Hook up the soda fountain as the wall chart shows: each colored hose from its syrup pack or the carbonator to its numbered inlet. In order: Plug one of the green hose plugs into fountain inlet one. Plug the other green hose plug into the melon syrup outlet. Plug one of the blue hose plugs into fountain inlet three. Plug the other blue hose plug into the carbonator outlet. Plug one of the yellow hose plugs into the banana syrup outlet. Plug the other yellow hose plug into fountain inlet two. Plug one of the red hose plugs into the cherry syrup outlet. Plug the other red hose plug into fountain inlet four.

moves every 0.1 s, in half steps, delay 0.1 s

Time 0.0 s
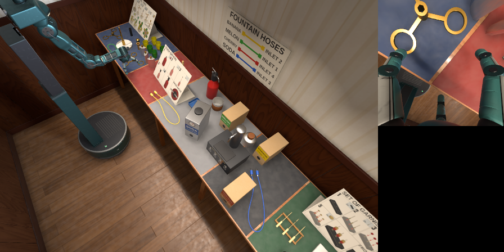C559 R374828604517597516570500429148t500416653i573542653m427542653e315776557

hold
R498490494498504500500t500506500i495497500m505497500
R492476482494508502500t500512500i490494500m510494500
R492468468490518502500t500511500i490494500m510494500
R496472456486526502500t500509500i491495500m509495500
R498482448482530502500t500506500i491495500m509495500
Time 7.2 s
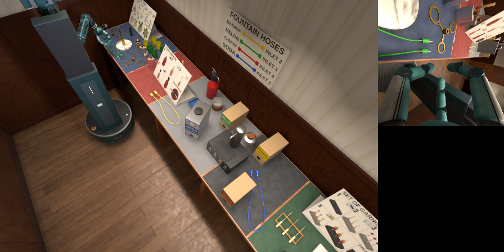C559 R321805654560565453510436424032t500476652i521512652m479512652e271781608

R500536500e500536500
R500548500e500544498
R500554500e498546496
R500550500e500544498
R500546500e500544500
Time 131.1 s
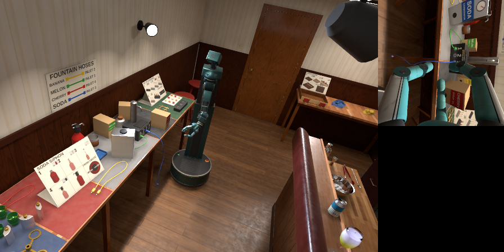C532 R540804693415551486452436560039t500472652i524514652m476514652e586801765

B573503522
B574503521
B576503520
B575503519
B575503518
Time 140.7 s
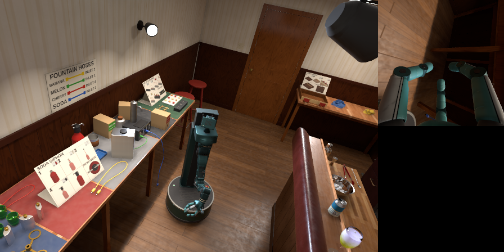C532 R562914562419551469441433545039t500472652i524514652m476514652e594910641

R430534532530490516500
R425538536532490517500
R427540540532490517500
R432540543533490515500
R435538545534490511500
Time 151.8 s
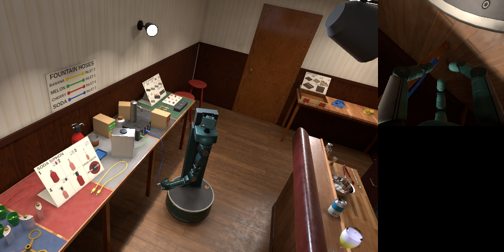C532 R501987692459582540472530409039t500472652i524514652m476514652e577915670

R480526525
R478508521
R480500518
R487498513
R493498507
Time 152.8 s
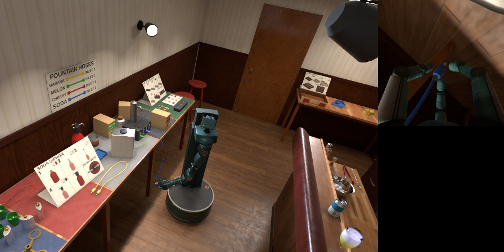C532 R495992700458581541473532409039t500473652i524514652m476514652e568913670

Rt500502500i496498499m504498499
Rt500513495i482490491m518490491
Rt500502500i498499500m503498500
Rt500501501i500500502m500500502
Rt500501500i501501502m501499500
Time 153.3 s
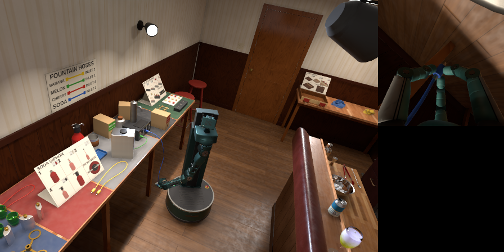C532 R495992700458581541473532409020t500479651i514508649m484509651e568913670

Rt500517492i480489488m521488487
Rt500529483i467481473m534480473
Rt500530481i470482473m535480470
Rt500528483i480489485m531482475
Rt500514493i499500505m520489485
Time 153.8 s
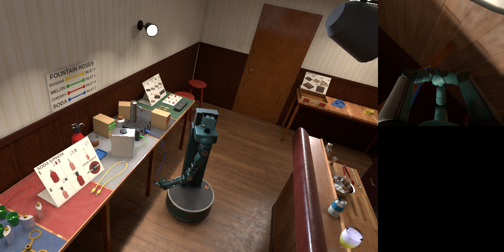C532 R495992700458581541473532409001t500492646i486492628m497502645e568913670

Rt500516491i504502510m521488483
Rt500492506i527516522m491505508
Rt500493505m491505507
hold
Rt500499501
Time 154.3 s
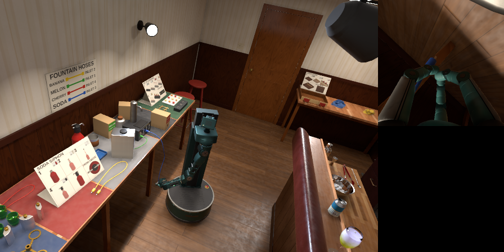C532 R495992700458581541473532409004t500485652i502501647m488507653e568913670

hold
hold
hold
Rt500498500i502501500m498501500
R502496497t500493500i506504500m493504500
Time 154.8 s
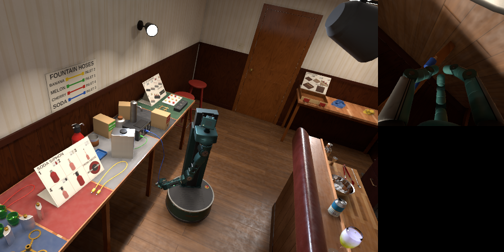C532 R495992700458581541473532409012t500486653i512507652m488507653e568913670

R511480484t500488500i511506500m489506500
R523462467497500501500t500489500i510506500m490506500
R528454459496500499500
R530452460496502499500
R527454460496502499500
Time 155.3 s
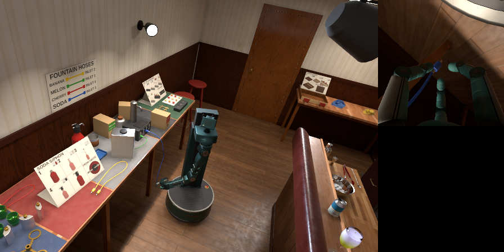C532 R500984693459582539472530409038t500472653i523514652m477514653e576915670

R526458462496500499500
R517474475
R507488490
hold
hold
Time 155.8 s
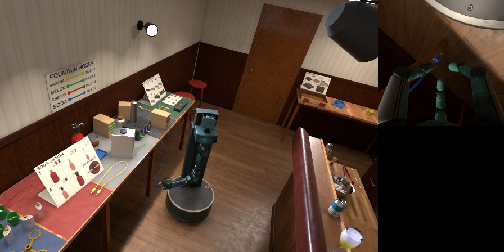C532 R504977686459583538472528408039t500472653i524514652m476514653e582916671

hold
hold
hold
hold
hold
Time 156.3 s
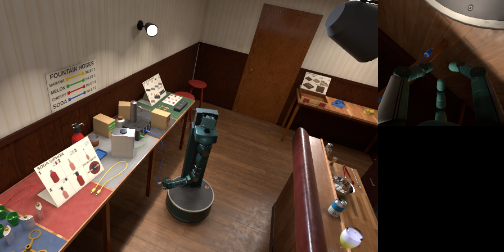C532 R504977687459583538472528408039t500472653i524514652m476514653e582916671

hold
hold
hold
hold
hold
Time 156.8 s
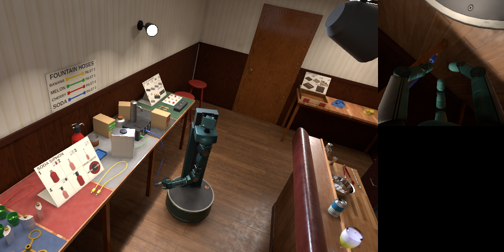C532 R504977687459583538472528408039t500472653i524514652m476514653e582916671

hold
hold
hold
hold
hold
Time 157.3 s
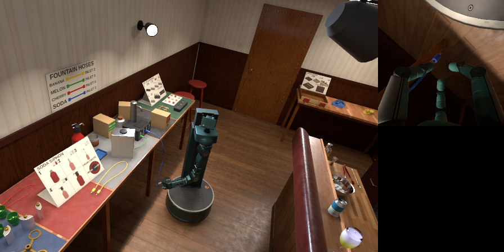C532 R504977687459583538472528408039t500472653i524514652m476514653e582916671

hold
hold
hold
hold
hold
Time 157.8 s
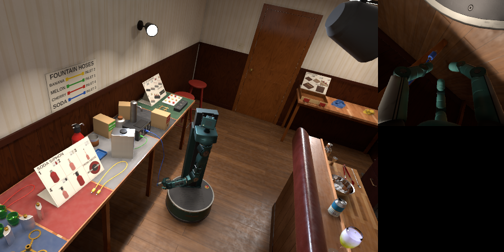C532 R504977687459583538472528408039t500472653i524514652m476514653e582916671

hold
hold
hold
hold
hold
hold
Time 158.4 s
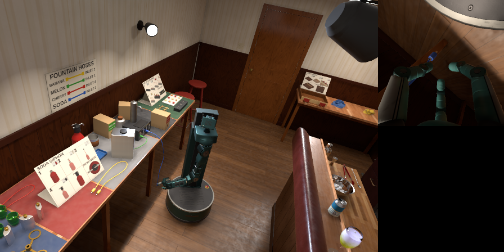C532 R504977687459583538472528408039t500472653i524514652m476514653e582916671

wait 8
R494520513502500501500
R486540527
R483550532504500501500
R481548531
R483548532504500501500
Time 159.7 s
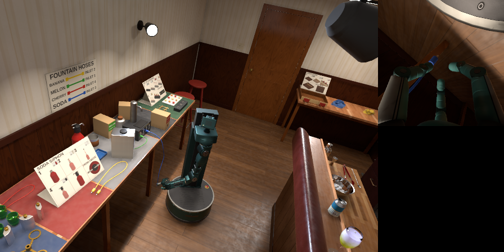C532 R502984691459582539472529409039t500472653i524514652m476514653e579916670

R483544532
R479526527502500501500
R478508521502500501500
R481500516
R487498513
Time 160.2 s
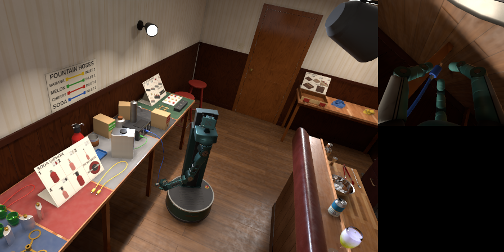C532 R497993698458581541472531409039t500472653i524514652m476514653e569914670

R492498509
hold
hold
R500500500t500503500i498499500m503498500
Rt500506500i496498500m505497500
hold
